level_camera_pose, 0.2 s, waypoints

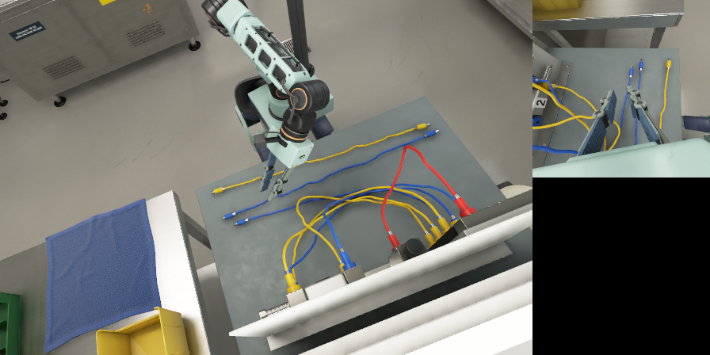R -141 781 356, -45 82 -36, -63 -1 78, 25. Camera 934, -17 88 44, 98 19 0
R465695339455582464437499578025

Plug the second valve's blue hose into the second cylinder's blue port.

R455701336452583473449499586025
